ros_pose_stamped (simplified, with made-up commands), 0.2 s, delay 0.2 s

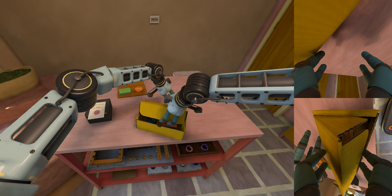R 495 -20 124, 36 28 -89, -93 12 -34, 80, tips 18 -48 131, 19 49 131, -19 48 131, -19 -48 131. L 653 -27 81, 28 -41 -87, 82 57 -1, 86, tips 18 51 131, 19 -51 132, -19 -50 131, -19 51 131. Base. Head 10 41. Camera 137 14 511, 74 13 -66, 17 -99 0
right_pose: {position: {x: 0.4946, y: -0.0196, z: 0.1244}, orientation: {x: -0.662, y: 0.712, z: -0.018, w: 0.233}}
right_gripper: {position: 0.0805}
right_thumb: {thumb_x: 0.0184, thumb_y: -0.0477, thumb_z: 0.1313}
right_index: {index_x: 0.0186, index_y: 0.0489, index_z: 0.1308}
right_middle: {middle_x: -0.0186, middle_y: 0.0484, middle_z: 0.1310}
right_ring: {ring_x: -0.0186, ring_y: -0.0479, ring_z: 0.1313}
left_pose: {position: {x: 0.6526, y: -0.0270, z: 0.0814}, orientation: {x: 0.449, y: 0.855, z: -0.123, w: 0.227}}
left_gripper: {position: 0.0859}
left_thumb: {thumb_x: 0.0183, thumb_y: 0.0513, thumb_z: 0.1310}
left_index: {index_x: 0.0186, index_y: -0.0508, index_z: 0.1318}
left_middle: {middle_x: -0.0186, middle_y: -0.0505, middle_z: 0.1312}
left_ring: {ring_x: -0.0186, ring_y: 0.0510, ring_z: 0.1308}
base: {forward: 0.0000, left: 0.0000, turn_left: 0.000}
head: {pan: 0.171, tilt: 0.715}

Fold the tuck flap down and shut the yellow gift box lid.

right_pose: {position: {x: 0.4968, y: -0.0197, z: 0.1234}, orientation: {x: -0.661, y: 0.716, z: -0.008, w: 0.225}}
right_gripper: {position: 0.0656}
right_thumb: {thumb_x: 0.0184, thumb_y: -0.0479, thumb_z: 0.1313}
right_index: {index_x: 0.0186, index_y: 0.0439, index_z: 0.1318}
right_middle: {middle_x: -0.0186, middle_y: 0.0484, middle_z: 0.1311}
right_ring: {ring_x: -0.0186, ring_y: -0.0482, ring_z: 0.1313}
left_pose: {position: {x: 0.6525, y: -0.0273, z: 0.0811}, orientation: {x: 0.450, y: 0.855, z: -0.123, w: 0.227}}
left_gripper: {position: 0.0871}
left_thumb: {thumb_x: 0.0183, thumb_y: 0.0515, thumb_z: 0.1310}
left_index: {index_x: 0.0186, index_y: -0.0516, index_z: 0.1319}
left_middle: {middle_x: -0.0186, middle_y: -0.0508, middle_z: 0.1311}
left_ring: {ring_x: -0.0186, ring_y: 0.0513, ring_z: 0.1308}
base: {forward: 0.0001, left: 0.0001, turn_left: 0.000}
